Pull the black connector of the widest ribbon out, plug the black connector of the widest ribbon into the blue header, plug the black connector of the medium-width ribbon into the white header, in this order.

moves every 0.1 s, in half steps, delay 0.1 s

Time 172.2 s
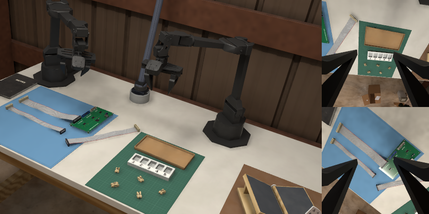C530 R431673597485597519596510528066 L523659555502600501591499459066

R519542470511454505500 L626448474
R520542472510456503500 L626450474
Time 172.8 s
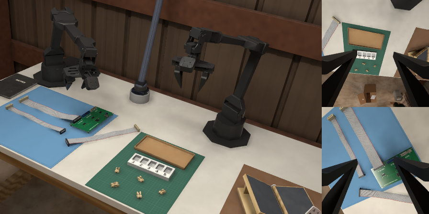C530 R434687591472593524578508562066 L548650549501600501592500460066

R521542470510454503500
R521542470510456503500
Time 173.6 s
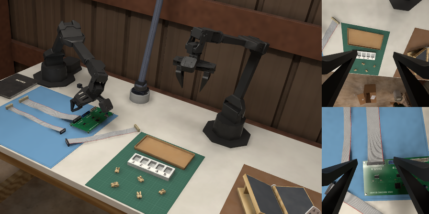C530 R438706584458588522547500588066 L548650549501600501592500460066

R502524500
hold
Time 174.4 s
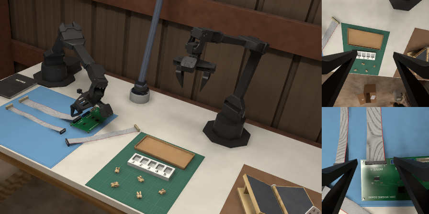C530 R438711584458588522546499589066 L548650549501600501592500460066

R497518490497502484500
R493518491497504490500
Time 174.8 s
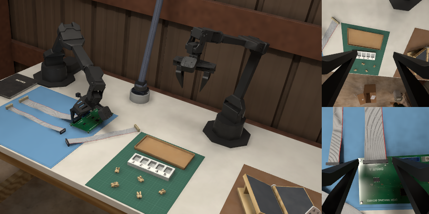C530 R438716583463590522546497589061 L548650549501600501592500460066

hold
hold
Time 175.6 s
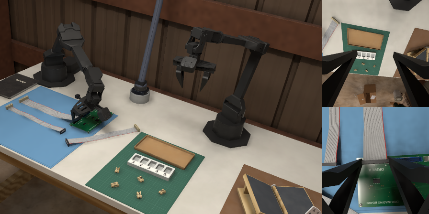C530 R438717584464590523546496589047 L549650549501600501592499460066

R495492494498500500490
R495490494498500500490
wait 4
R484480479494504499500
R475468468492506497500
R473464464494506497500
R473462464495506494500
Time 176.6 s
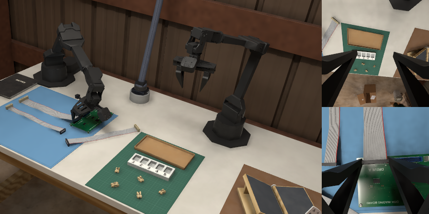C530 R438717584464590523546496589047 L549650549501600501592499460066

R475460464497506494500
R475460464497506492500
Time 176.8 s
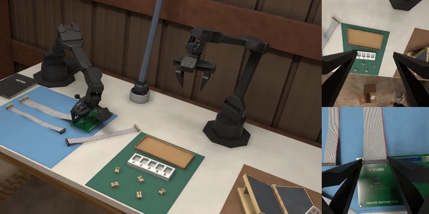C530 R438717583465590525546494588047 L549650549501600501592499460066

R475460464497506492500
R479460468497504492500
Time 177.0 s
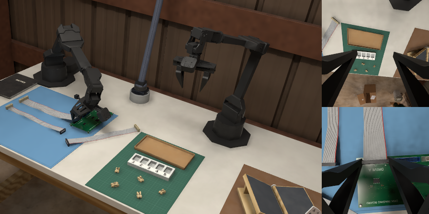C530 R438717583466590527546491588047 L549650549501600501592499460066

R505458487495500494500
R531456507493494495500
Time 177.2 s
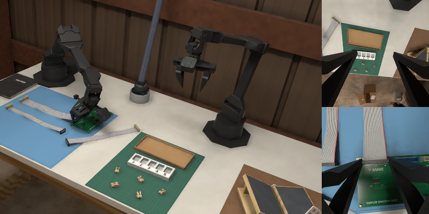C530 R438717583468590529546488588047 L549650549501600501592499460066

R535454513490494497500
R535452513488492499500
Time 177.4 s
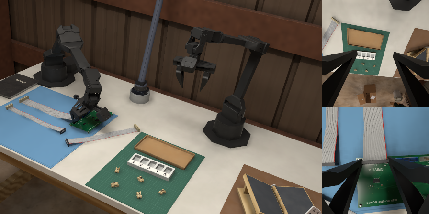C530 R438717583468590529546488588047 L549650549501600501592499460066

R535452513484494499500
R535450513482494500500
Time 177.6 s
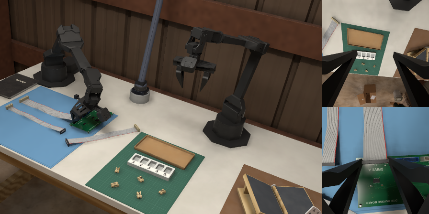C530 R438717583466590528546490588047 L549650549501600501592499460066

R535450513482494500500
R533448509482492498500
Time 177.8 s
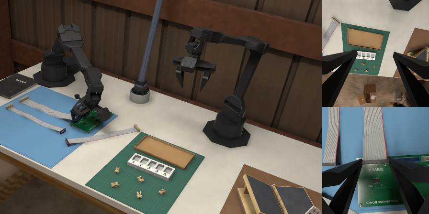C530 R438717583465590525546493588047 L549650549501600501592499460066

R526442502482494496500
R519436490483496494500
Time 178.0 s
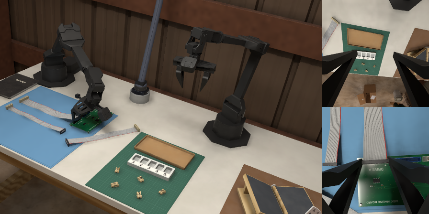C530 R438717584463590523546496589047 L549650549501600501592499460066

R511444487487498495500
R503452484491500495500
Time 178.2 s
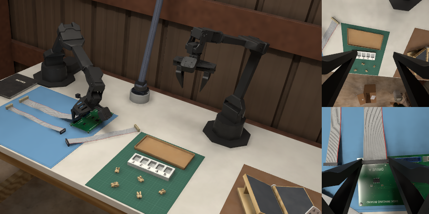C530 R438716584463590523546497589047 L549650549501600501592499460066

hold
R501454484
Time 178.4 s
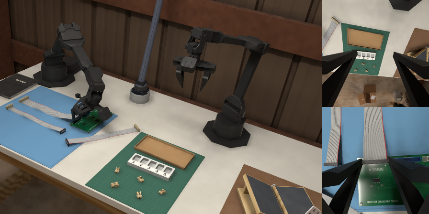C530 R438716584463590523546497589047 L549650549501600501592499460066

hold
hold
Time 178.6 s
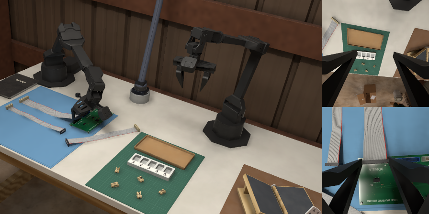C530 R438716584463590523546496589047 L549650549501600501592499460066

R512438503
R523420526489498493500
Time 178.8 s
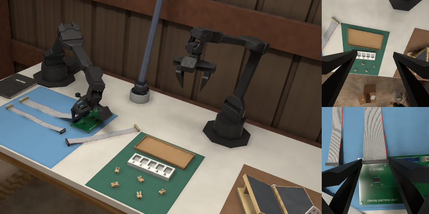C530 R438715583463590523546496589047 L549650549501600501592499460066

R537422553
R549444574491498493500
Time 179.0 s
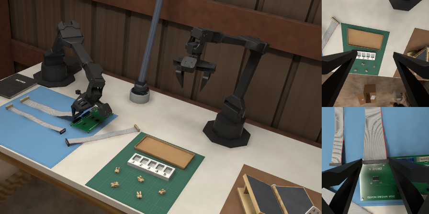C530 R439711585464591522547497588047 L549650549501600501592499460066

R547470570
R535486553
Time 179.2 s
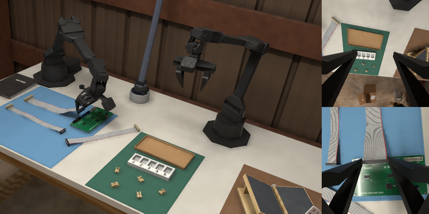C530 R443709591464591521546498589047 L549650549501600501592499460066

R521488530
hold
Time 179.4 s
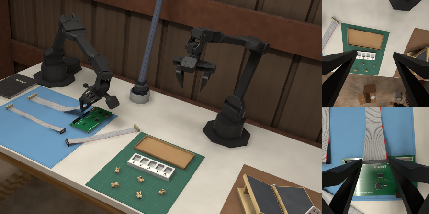C530 R445710596464591521545498589047 L549650549501600501592499460066

R506476501493500495500
hold
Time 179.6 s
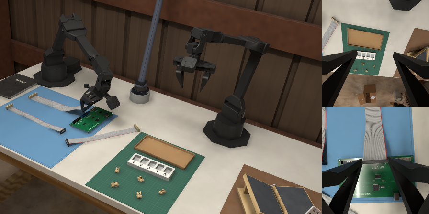C530 R445711597464591521546497589047 L549650549501600501592499460066

hold
R508490499498500496500
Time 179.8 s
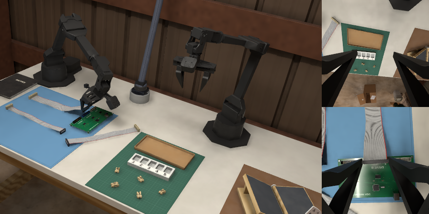C530 R445711597465591521546498589047 L549650549501600501592499460066

R510506499502502500500
R508510499
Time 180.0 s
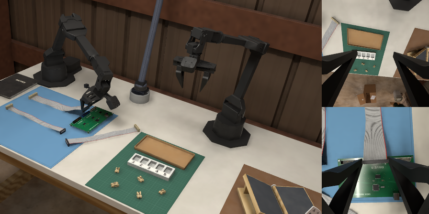C530 R446711597465591521546497589047 L549650549501600501592499460066

R508508499
hold
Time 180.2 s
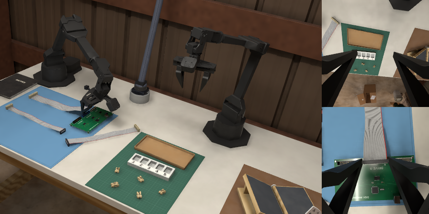C530 R446713597464590523546496589047 L549650549501600501592499460066

hold
hold
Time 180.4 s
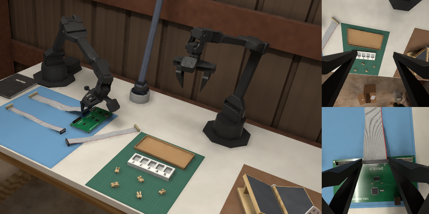C530 R446714597464590523546496589047 L549650549501600501592499460066

R502496496498502498500
R498502496500502498500
R496504496
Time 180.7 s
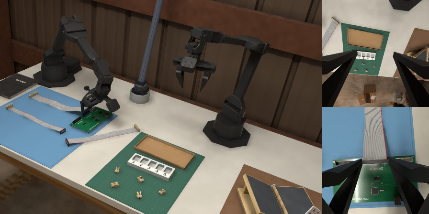C530 R446714597464590523546496589047 L549650549501600501592499460066

hold
hold
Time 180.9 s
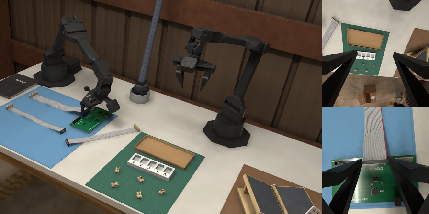C530 R446715597464590524546495588047 L549650549501600501592499460066

hold
hold
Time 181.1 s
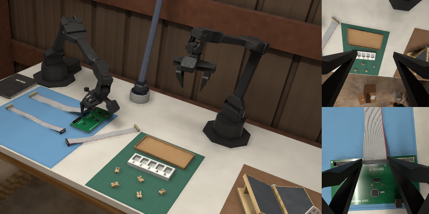C530 R445715597464590524547495588047 L549650549501600501592499460066

R504490496
R508490495498500500500
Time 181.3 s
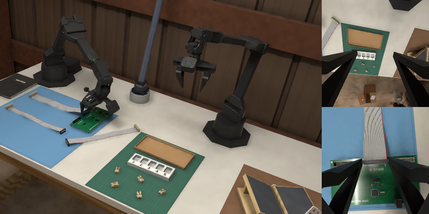C530 R445715597464590524547495588047 L549650549501600501592499460066

R508494497
R504500500
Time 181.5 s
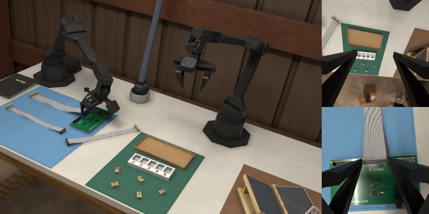C530 R445715597464590524547495588047 L549650549501600501592499460066

R504500502498498500500
hold
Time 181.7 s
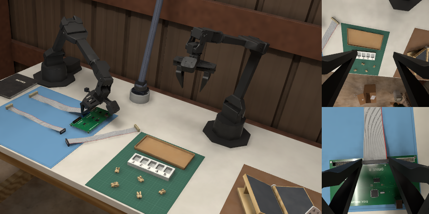C530 R445716597463590524547495588047 L549650549501600501592499460066

hold
hold
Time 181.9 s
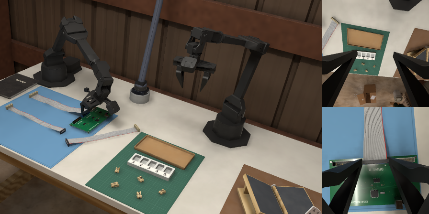C530 R445716597463590524546495588047 L549650549501600501592499460066

R498510502500502500500
R494522505502502500500
R497532506504502502500
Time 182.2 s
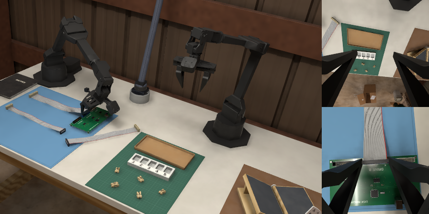C530 R445716597463590524546495588047 L549650549501600501592499460066

R495540511506502501500
R489544511509502505500
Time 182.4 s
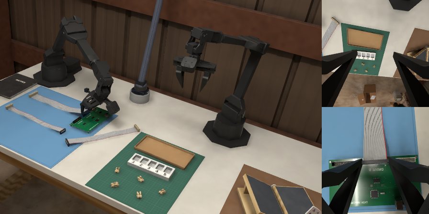C530 R446716598463590524547496588047 L549650549501600501592499460066

R481550514511504507500
R487550513511502505500
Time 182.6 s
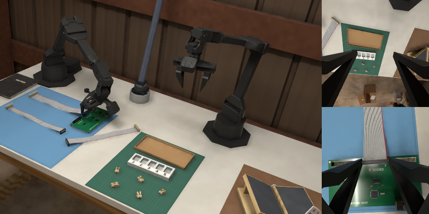C530 R446717598463590524547496588047 L549650549501600501592499460066

R491550515
R487548513
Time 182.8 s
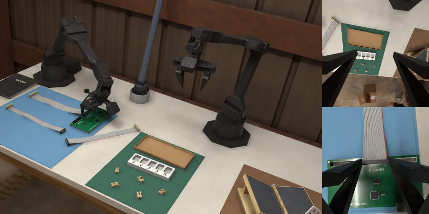C530 R446717598463590524547496588047 L549650549501600501592499460066

R481548514511504507500
R483544514511504505500
R487536509508504503500
R496504500502502498500
R503470490493502495500
R507460485491502493500
R507458485
R507466489493502495500
R505474491495500494500
R505476493
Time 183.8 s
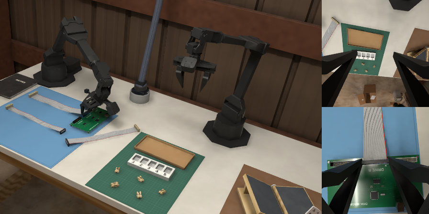C530 R445717598463590524547496588047 L549650549501600501592499460066

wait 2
R505476493496500496514
R505470491
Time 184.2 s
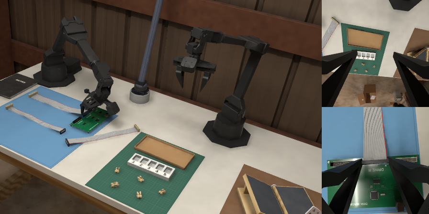C530 R445717598463590524547495588048 L549650549501600501592499460066

R503444484493498495500
R501418472491492495500
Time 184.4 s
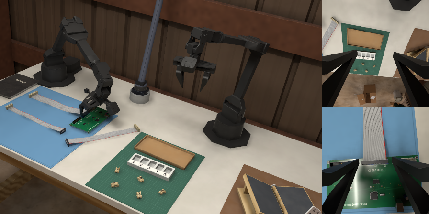C530 R445717598463590525547495588061 L549650549501600501592499460066

R495414450492480497500
R489424427492468497500
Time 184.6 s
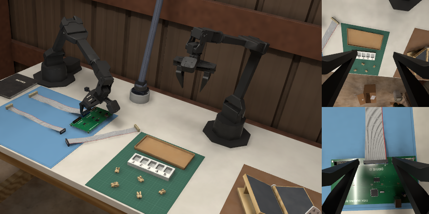C530 R445713597462589524544495590061 L549650549501600501592499460066

R484438411492460499500
R481452405492458501500
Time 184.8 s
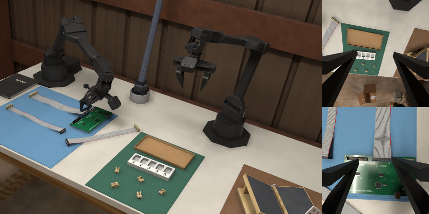C530 R445708592461590519535496594061 L549650549501600501592499460066

R479466404492456501500
R481472401492454501500
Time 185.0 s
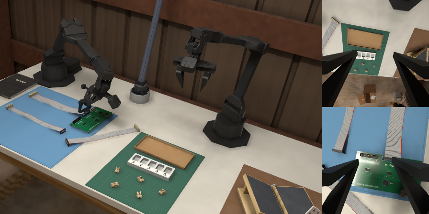C530 R443706585458590513522496597061 L549650549501600501592499460066

R481480401492454499500
R481484399492454499500
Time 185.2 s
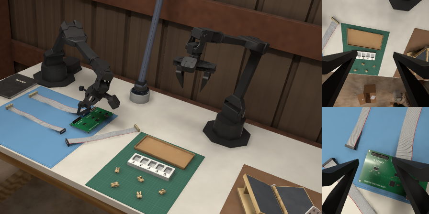C530 R442705578456590507509496600061 L549650549501600501592499460066

R479486400490454499500
R481486399490454499500
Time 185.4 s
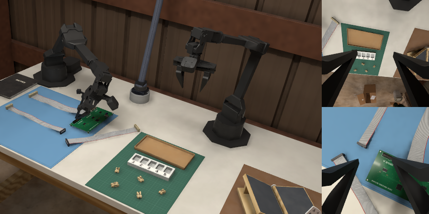C530 R441705571456590501495497600061 L549650549501600501592499460066

R481488399490454499500
R483488399490454499500
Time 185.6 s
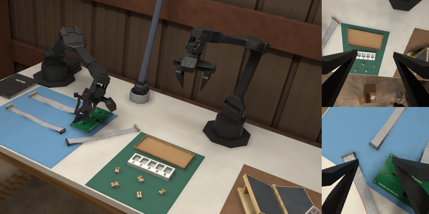C530 R439706564456590494482498598061 L549650549501600501592499460066

R481490401490454497500
R481492405490458497500
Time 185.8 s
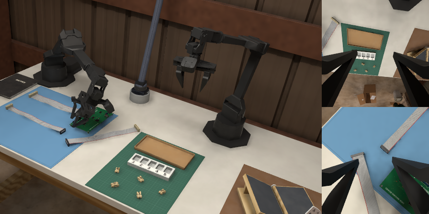C530 R438707557457590487468498595061 L549650549501600501592499460066

R483508427492468497500
R488524453494482499500
